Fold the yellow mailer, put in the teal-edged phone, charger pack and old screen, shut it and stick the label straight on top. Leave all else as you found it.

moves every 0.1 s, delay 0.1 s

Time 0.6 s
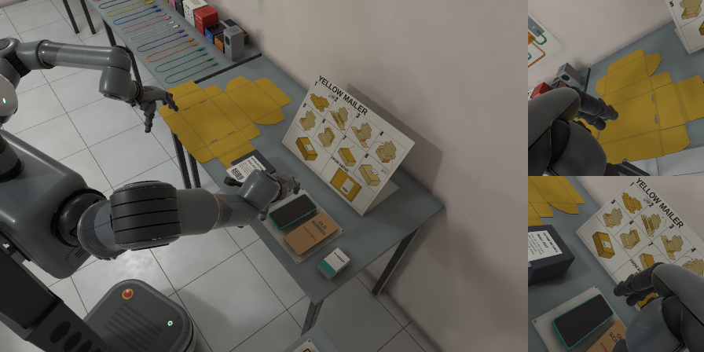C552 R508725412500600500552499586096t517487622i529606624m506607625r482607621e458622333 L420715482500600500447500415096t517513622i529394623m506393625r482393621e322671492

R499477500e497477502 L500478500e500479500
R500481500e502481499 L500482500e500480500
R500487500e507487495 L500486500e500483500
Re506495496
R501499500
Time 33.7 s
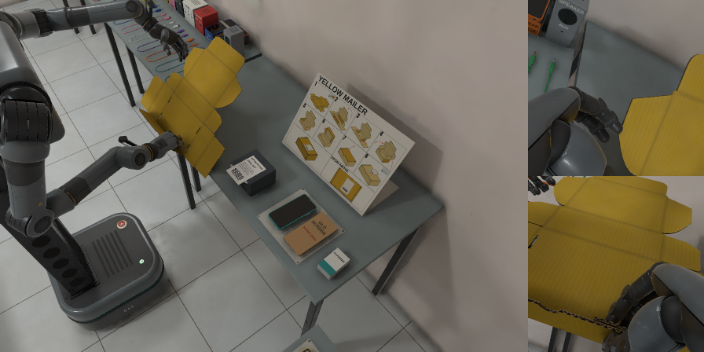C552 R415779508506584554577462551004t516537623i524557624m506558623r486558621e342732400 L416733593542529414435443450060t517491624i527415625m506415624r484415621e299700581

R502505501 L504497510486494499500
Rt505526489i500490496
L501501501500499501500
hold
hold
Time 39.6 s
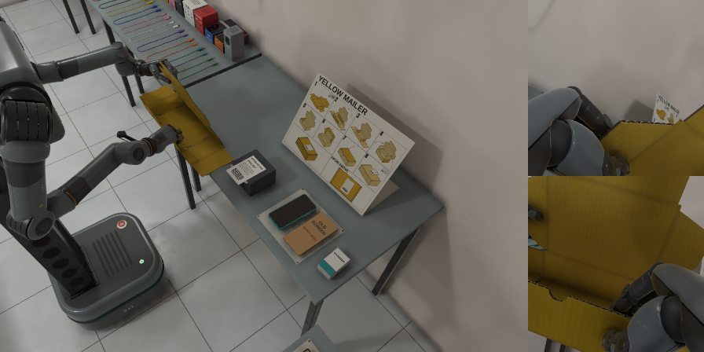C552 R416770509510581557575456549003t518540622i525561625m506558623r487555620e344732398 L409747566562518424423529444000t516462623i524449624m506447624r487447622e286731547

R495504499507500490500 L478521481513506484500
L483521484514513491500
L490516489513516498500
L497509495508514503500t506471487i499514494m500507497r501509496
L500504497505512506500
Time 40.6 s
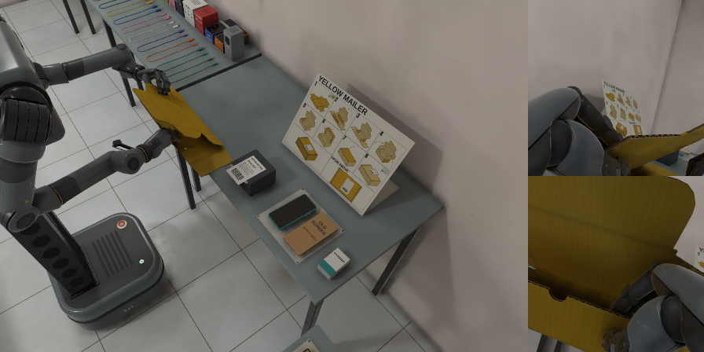C552 R415771508519575563569444546003t518540622i525561625m506558623r487555620e332730403 L400755558541534416418554481000t516463624i524451624m506447624r487445622e291732547

hold
hold
L499504498499502503500
L500504498500505505500
L501503498502509507500
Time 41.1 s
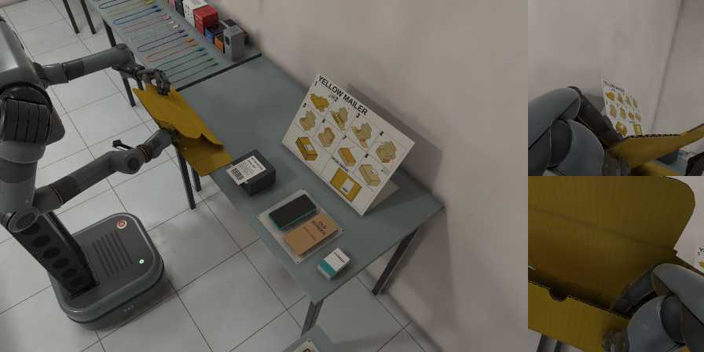C552 R415771508519575563569444546003t518540622i525561625m506558623r487555620e332730403 L400755558540535415417553482000t516463624i524451624m506447624r487445622e291732547

Rt501519492i499483493m500491495 L501504498503510508500t507470486i499512494r501509496e507490519
L500504498503510509500
L500504498503511509500
L500504498502510508500
L498505499501507506500m500507497r501508496
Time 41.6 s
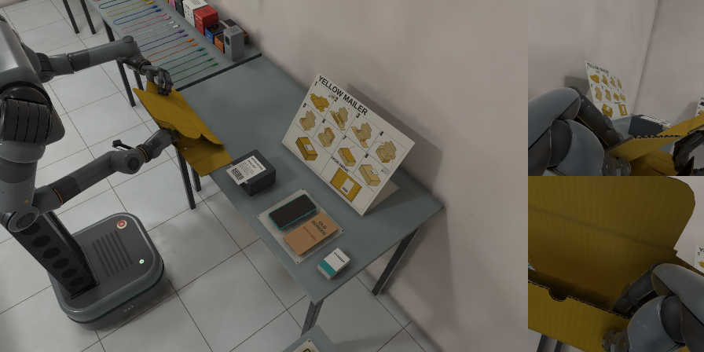C552 R415771508519575563569444546003t518539622i525560625m506558622r487555620e332730403 L401755558521546414411545501000t516463624i524450624m506446624r487444621e296727557

hold
L497505499499502504500
Lm500508497r500507497
Rt500519493 L498505499
hold
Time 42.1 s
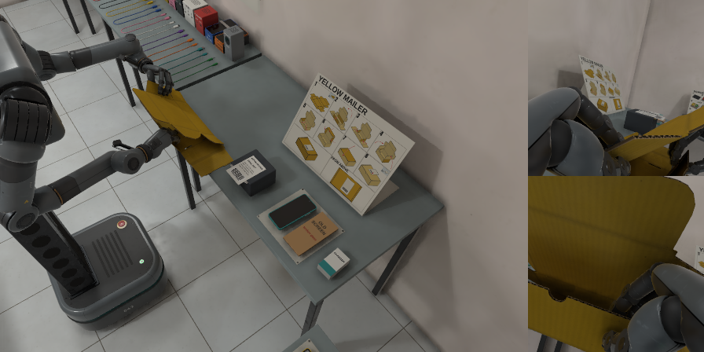C552 R415771508519575563569444546003t518539622i525560625m506558622r487555620e332730403 L400755558519547414410544504000t516463623i524450624m506446624r487443620e297727557

hold
L499503500497500504500
L507496506491494506500
L515489512485487509500
L520486516482484511500
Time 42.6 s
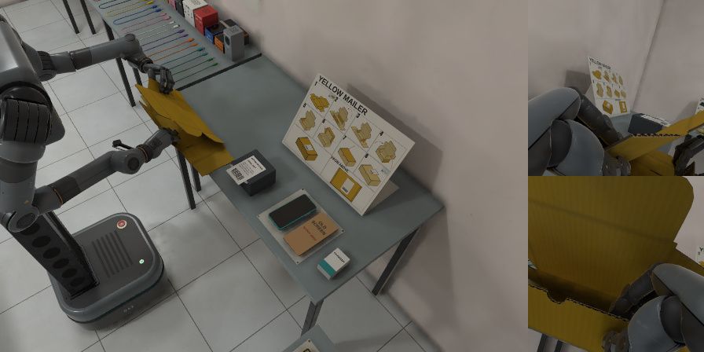C552 R414771508519575563569444546003t517539623i525559624m506557622r487555620e332730403 L404752561525538411408538490000t516463623i524450624m506446624r487444620e296727557

R501500502500500501500 L523486516482484513500
R503500503497500505500t501520491i499485494m500492496 L524490517484486515500
R505499504493500509500 L525493518485487517500
R505499504491500512500 L527495518485487519500
R505499503491500512500 L527497518486487519500
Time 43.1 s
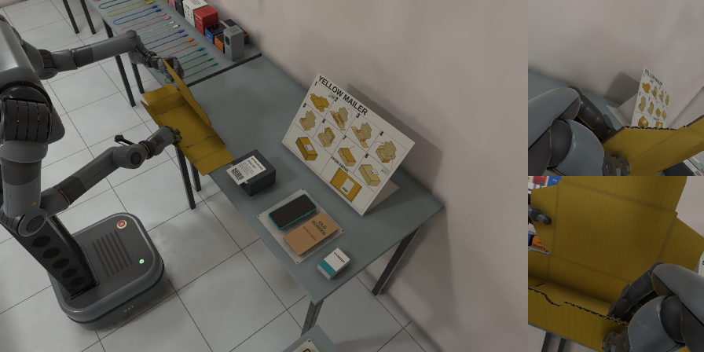C552 R415770509511581558574454549004t516538623i525559624m506557622r487555620e338731400 L416745570540520411408509461000t516462623i524449624m506447625r487445620e298726558

R506500503491500512500i499487495r500497499 L526502518487488520500e509485519
R506500503491500512500e540505495 L526507518487490522500e515482521
R506501503491500512500 L526510518487491523500e520482520
R506501503491500511500t501517494i500491497m500495498r500498499 L524511517489492521500
R504502502494499507500t500506498i500497499m500498499r500499500 L514509511494494514500
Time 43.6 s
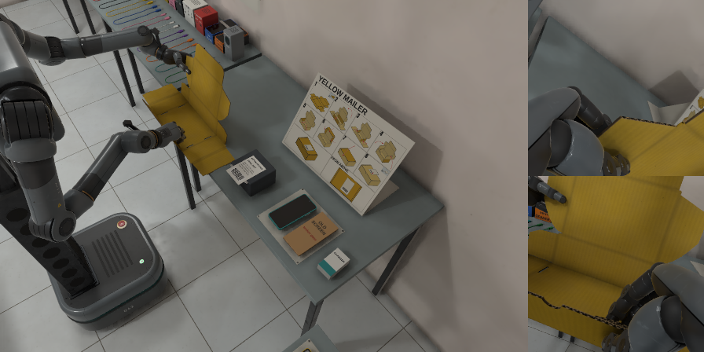C552 R417769511490590543582483554004t516537623i524557624m506557622r487555620e361734397 L432747581550515415424461449000t517461623i524449625m506447625r487445620e308716570

Rt500500499i500501500m500501500r500501500 L504505504
R500502499499500501500t500499500i500502500m500502500
Rt500499500i500503500m500503500r500503500 Li499515493m500508496
Rt500499500i500503500m500503500r500503500
Rr500503500
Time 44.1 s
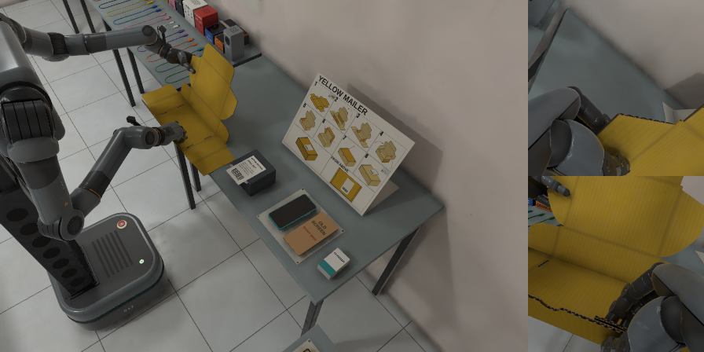C552 R418770510487591541582487555010t516533623i525560624m506559622r486557620e364734397 L433748582552516416427456447000t517461623i524448625m506447625r487445620e309716570

Rt500500499i500502500
Rt501498499i500503500m500501500r500503500
R502500496502501500500t501492500i501508501m500506502r499509501
R505499492503502500500t501493500m500505502r499507501
R506499491504503500500t501489501i501511501m500510502r499510500
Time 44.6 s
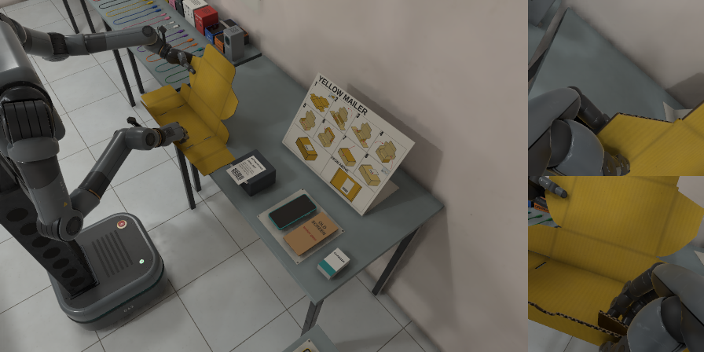C552 R418770510488590542583486554022t517527623i525567624m506564623r486565621e363734396 L433748582551516416427456447000t517461623i524448625m506447625r487446620e309716570

R506499491504503500500t501493500i500503500m500505501r500504500
R507499490504502501500t500491500i501506500m500509501r499508500 Lr500503499
R511500487504500501500t500499500i500501500m500503500r500503500
R520502479504496502500t499496500i501506500m500508500r499507500
R529502471505492503500t500499500i500503500m500503500r500503500
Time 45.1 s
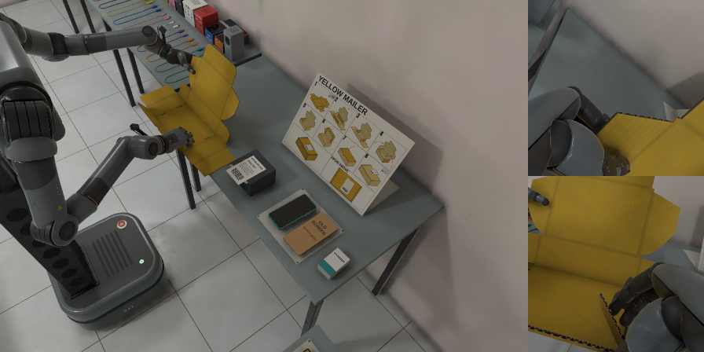C552 R425769502487586550584483552042t517517623i526576625m506575625r485575621e365730388 L433748582552516416427456447000t517461623i524448625m506447625r487446620e309716570

R526487476504493503500t500494500i501507500m500508500r499508500
R517470486502496502500t500498500i500502500m500502500r500503500
R509459496t500494500i501506500m500507500r499507500 Lt505473487m500509495
R505458500t500490500i501510500m500510500r499510500
R502474500t500490500i501509500m500510500
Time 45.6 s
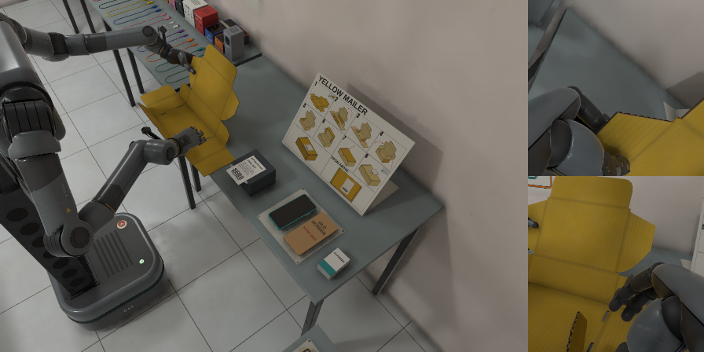C552 R433756496481583552580483558056t517511623i527584625m506583625r484583621e380720377 L433748582551516416427456447000t517461623i524448625m506447625r487446620e309716570

hold
R501500500
hold
hold
hold
